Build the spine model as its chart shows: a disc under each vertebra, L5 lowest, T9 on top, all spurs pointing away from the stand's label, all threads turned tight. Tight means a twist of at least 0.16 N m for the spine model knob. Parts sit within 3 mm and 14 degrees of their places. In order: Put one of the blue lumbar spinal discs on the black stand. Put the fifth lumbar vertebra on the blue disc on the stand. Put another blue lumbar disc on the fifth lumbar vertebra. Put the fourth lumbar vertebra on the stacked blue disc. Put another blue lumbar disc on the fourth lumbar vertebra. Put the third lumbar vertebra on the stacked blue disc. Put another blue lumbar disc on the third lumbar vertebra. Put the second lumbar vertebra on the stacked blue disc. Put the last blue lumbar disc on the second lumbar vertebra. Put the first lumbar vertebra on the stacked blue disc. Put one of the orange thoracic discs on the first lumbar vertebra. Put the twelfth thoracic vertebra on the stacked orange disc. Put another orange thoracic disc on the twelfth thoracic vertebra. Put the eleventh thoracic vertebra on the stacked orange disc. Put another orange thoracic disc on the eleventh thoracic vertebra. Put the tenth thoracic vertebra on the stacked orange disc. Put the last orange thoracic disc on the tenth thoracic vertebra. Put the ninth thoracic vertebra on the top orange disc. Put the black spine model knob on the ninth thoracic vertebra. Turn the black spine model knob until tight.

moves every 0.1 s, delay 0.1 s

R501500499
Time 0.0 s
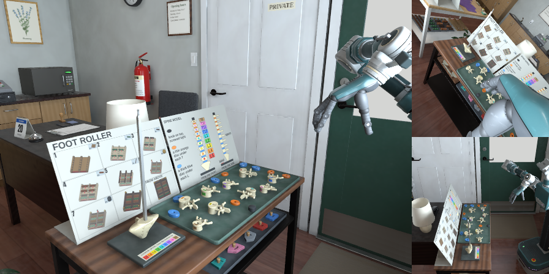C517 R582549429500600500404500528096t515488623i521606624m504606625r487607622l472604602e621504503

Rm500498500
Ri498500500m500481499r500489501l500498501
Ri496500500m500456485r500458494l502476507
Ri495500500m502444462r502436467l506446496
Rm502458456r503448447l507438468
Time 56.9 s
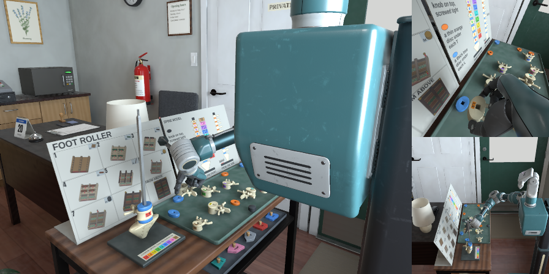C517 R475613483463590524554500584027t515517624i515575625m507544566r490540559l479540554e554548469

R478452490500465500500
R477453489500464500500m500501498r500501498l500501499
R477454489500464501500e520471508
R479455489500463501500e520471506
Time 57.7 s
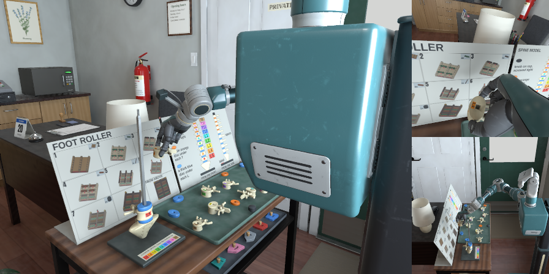C517 R457576474461590482458500591027t515517624i515575625m507545563r490543556l478542551e568525475

R488458487499463501500
R489458486499464501500
R491459485500464501500
R491460484500464501500
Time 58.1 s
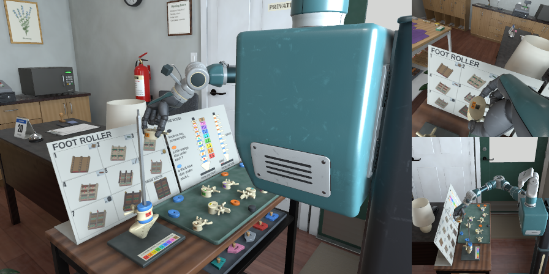C517 R453560468475590465419500558027t515517624i515575625m507545563r490543555l478542551e569518476

R492460483500464501500
R492461482500463500500
R493462480500463500500
R493465478500463500500
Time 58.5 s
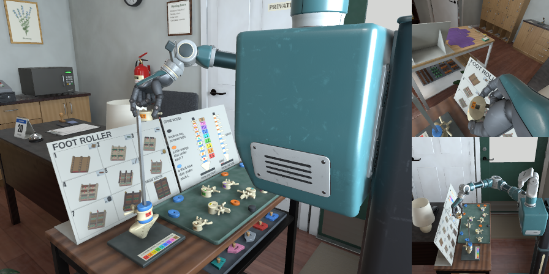C517 R450544462495590457401500511027t515517624i515575625m507545563r490543555l478542551e560515476

R493470475500463501500
R493475472500463501500
R494480469500464500500
R494485466500465500500e454485483
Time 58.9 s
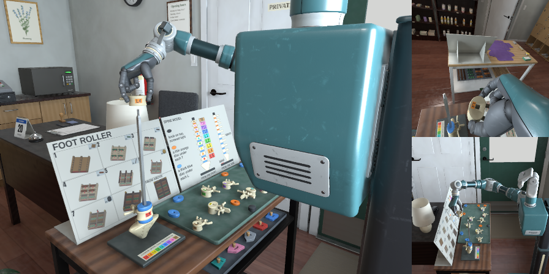C517 R448532452517590460408499460027t515517624i515575625m507545563r490543555l478542551e541513474

R495489465500467500500e457486481
R496493469501473500500
R498498477501481500500
R499498487500489500500
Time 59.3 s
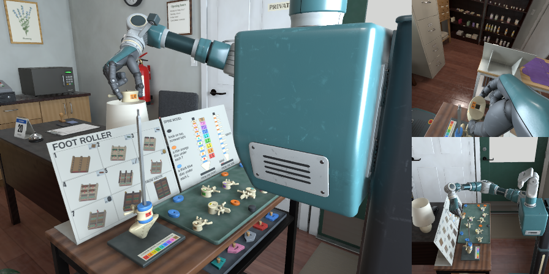C517 R445528439533590472435500424027t515517624i515575625m507545563r490543555l478542551e521508467

R500499494
hold
hold
hold
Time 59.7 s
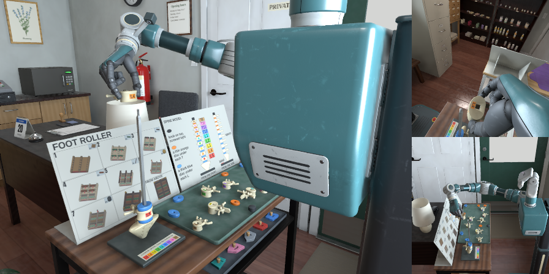C517 R445528438534590472438499422027t515517624i515575625m507545563r490543555l478542551e519508466

hold
R501500497
R501500497
hold
R500500498
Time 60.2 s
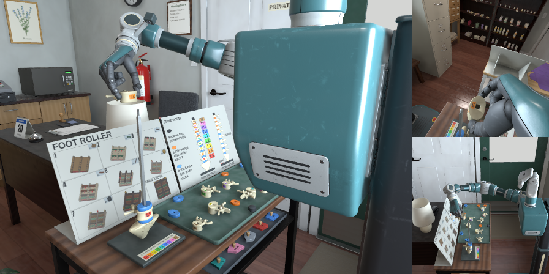C517 R445528438534590472438500422027t515517624i515575625m507545563r490543555l478542551e520508466

hold
R501500497
R507500493500502499500
R514501489499503498500
R518503488498504497500
R516504488498504497500
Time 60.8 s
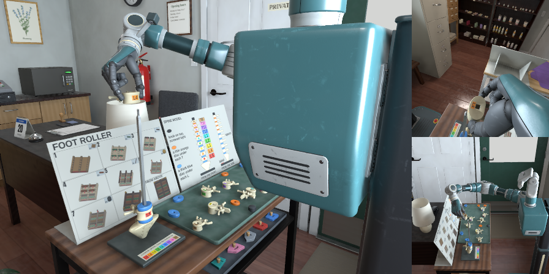C517 R450529435535589470435500424027t515517624i515575625m507545563r490543555l478542551e524510468

R510506492
R503507495
R500510498
R500512498
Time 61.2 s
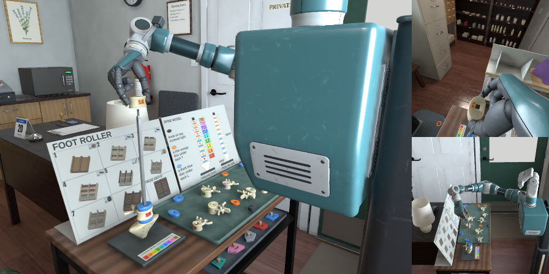C517 R452532433536588468433500425027t515517624i515575625m507545563r490543555l478542551e527512470

R501513499
R501514498
R500518498e503506501
R500523498
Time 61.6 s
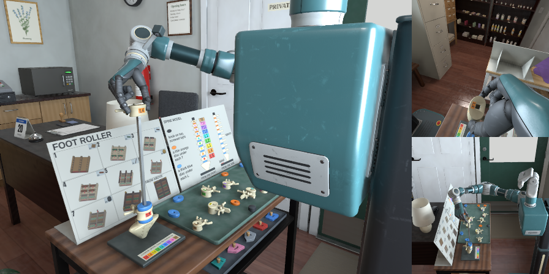C517 R452537433536588468433500425027t515517624i515575625m507545563r490543555l478542551e528515470

R500535498
R500547498
R500555498500501500500e506525500
R500557498
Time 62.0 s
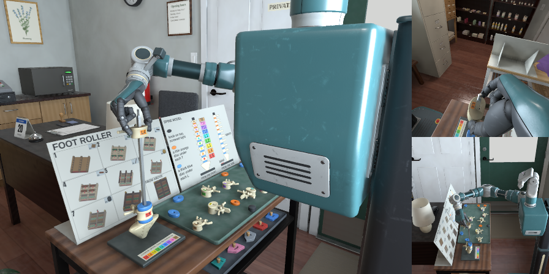C517 R452553433536588468433500425027t515517624i515574625m507545563r490543555l478542551e529521470

R500558498
R499558498
R499558498e499526493
R500557498e498523493
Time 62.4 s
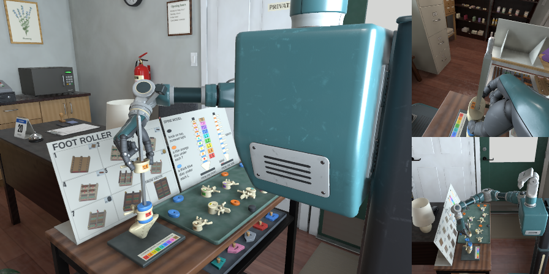C517 R452580433536588468433500426028t515517624i516574625m507545563r490543555l478542551e530535468

R500549498
R500540498
R500527498
R500517498t502516498i501487498
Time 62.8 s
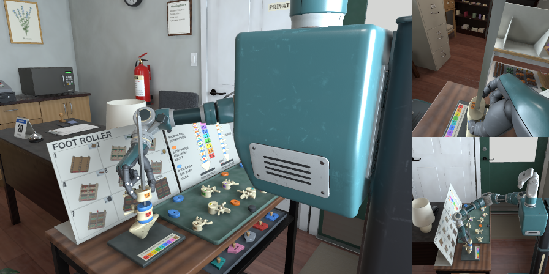C517 R453597432536588468433500426028t515517624i515574625m507545563r490543555l478542551e529542466

R500507498
hold
hold
hold
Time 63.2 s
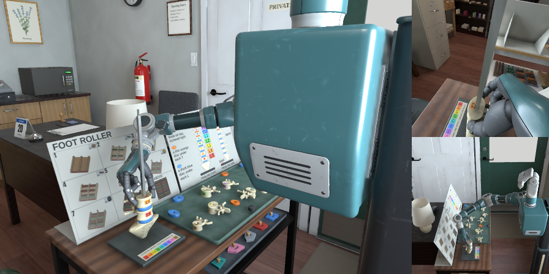C517 R452599432536588468433500426028t516516625i515574625m507545563r490543555l478542551e529543465

hold
Rt500512498i501491498
R500499498t500504500i500497500
R500498498t500499500i500501500
R500497499t500499500i500501500
R497492501t500499500i500502500
R493485505t500498500i500503500
R484478512t500495500i500506500m500500502r500499501l500499501
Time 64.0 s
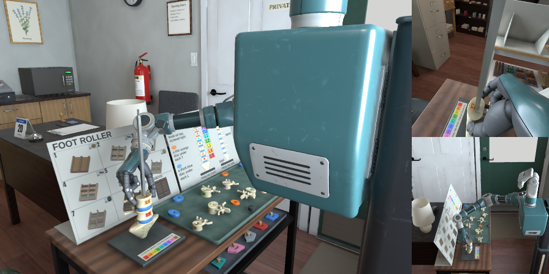C517 R452598433536588468433500426031t516514625i515575625m507545563r490543555l478542551e529543465

R478475518500501500500t500496500i500507500m500499506r500499502l501497503
R479476524500509500500i500505500r500498506l500499503e488483499
R487478526500518501500t499500500m500500506r500499504l501498505e508486509
R505483523501527501500m500500506r500498507l501499504
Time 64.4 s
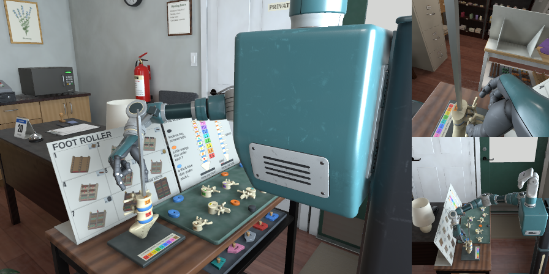C517 R444589440534588466430500429038t516510625i515582625m507544568r490542558l478540553e523538464

R522488515501533500500r500499505l501500502
R530491509501537500500r500499504l500500502
R530492507500537500500m500500501r500500502l500500502
R529493506500537500500
